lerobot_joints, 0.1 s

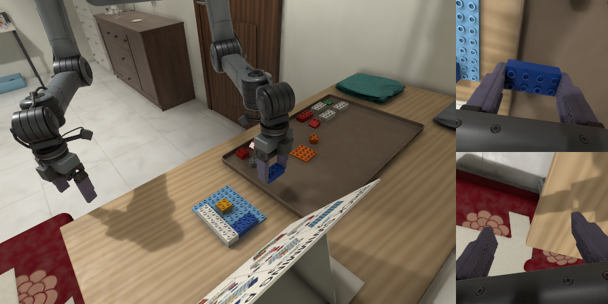R joints 9 -2 -6 87 -10 -97 46, 483 -180 78, 0 0 -100, 50 87 -1, 94. L joints 12 3 10 83 10 -96 15, 493 349 76, 0 0 -100, -57 82 0, 62. Torso joints 522. Base. Camera 1018 210 560, -79 3 -61, 10 99 -7
{"right_j1.pos": 9.5, "right_j2.pos": -2.0, "right_j3.pos": -5.8, "right_j4.pos": 87.1, "right_j5.pos": -10.4, "right_j6.pos": -97.1, "right_j7.pos": 46.4, "right_grip.pos": 100, "left_j1.pos": 12.0, "left_j2.pos": 3.3, "left_j3.pos": 9.7, "left_j4.pos": 83.3, "left_j5.pos": 9.9, "left_j6.pos": -95.8, "left_j7.pos": 14.7, "left_grip.pos": 66, "t1.pos": 521.7, "forward.pos": 0.0, "left.pos": 0.0, "turn_left.pos": 0.0}

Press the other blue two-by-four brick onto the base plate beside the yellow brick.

{"right_j1.pos": 9.4, "right_j2.pos": -2.1, "right_j3.pos": -5.8, "right_j4.pos": 87.1, "right_j5.pos": -10.4, "right_j6.pos": -97.1, "right_j7.pos": 46.4, "right_grip.pos": 100, "left_j1.pos": 13.7, "left_j2.pos": 1.7, "left_j3.pos": 1.8, "left_j4.pos": 81.6, "left_j5.pos": 12.2, "left_j6.pos": -95.6, "left_j7.pos": 20.0, "left_grip.pos": 56, "t1.pos": 521.7, "forward.pos": 0.1, "left.pos": 0.0, "turn_left.pos": 0.0}
